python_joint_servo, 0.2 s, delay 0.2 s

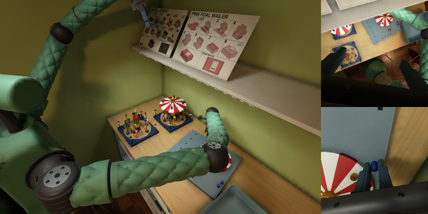R joints 88 39 -105 68 -86 73 -77, 964 -354 73, 0 0 -100, 96 29 0, 15. L joints 131 22 -87 74 127 -95 18, 739 -29 831, 12 -33 -94, -71 -69 15, 110. Torso joints 725. Base. Camera 89 -685 968, 60 55 -58, 66 -75 -4
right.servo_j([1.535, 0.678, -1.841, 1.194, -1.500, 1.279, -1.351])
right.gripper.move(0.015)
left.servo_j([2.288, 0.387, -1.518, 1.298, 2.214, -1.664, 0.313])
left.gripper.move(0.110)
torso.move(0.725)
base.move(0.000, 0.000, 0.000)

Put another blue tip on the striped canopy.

right.servo_j([1.570, 0.816, -1.857, 1.257, -1.491, 1.291, -1.431])
right.gripper.move(0.000)
left.servo_j([2.287, 0.389, -1.518, 1.298, 2.213, -1.664, 0.311])
base.move(0.000, 0.000, 0.001)
